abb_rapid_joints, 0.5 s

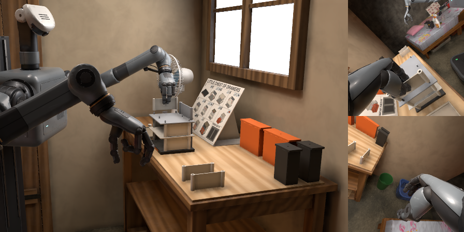R joints -6 73 27 130 70 -84 29, 479 -399 960, 0 0 -100, 100 0 0, 50, tips 17 14 124, 27 80 125, 6 80 125, -13 40 67. L joints 13 78 16 92 118 -97 -53, 481 445 959, 2 -9 -100, -36 93 -9, 0, tips 17 -39 123, 24 -52 125, 6 -53 124, -14 -43 56. Torso joints 516. Base. Camera 656 -1287 1262, -7 97 -21, 100 8 1
T_ROB_R: MoveAbsJ [-6.2,73.2,26.6,129.7,70.4,-84.2,29.4], vmax, fine, tool0;
T_ROB_R: g_MoveTo 50.0;
T_ROB_R: Set_thumb [16.6,13.8,123.9];
T_ROB_R: Set_index [26.6,80.3,124.9];
T_ROB_R: Set_middle [5.6,80.4,125.1];
T_ROB_R: Set_ring [-13.1,40.3,66.9];
T_ROB_L: MoveAbsJ [12.8,78.4,16.1,92.2,117.5,-97.0,-53.1], vmax, fine, tool0;
T_ROB_L: g_MoveTo 0.0;
T_ROB_L: Set_thumb [16.5,-38.8,123.0];
T_ROB_L: Set_index [23.9,-52.2,125.1];
T_ROB_L: Set_middle [5.6,-52.7,123.8];
T_ROB_L: Set_ring [-13.6,-43.0,56.3];
Set_torso [515.6];
Set_base [0.0,0.0,0.0];

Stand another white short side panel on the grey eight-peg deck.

T_ROB_R: MoveAbsJ [-6.2,73.2,26.7,129.8,70.4,-84.3,29.5], vmax, fine, tool0;
T_ROB_R: g_MoveTo 49.6;
T_ROB_R: Set_thumb [16.6,13.9,123.9];
T_ROB_R: Set_index [26.6,80.2,124.9];
T_ROB_R: Set_middle [5.6,80.2,124.3];
T_ROB_R: Set_ring [-13.1,40.0,67.3];
T_ROB_L: MoveAbsJ [10.6,77.0,16.5,92.8,116.7,-95.8,-53.6], vmax, fine, tool0;
T_ROB_L: Set_thumb [19.8,-62.0,112.8];
T_ROB_L: Set_index [22.9,-36.4,118.1];
T_ROB_L: Set_middle [5.6,-42.8,118.7];
T_ROB_L: Set_ring [-13.5,-43.0,56.2];
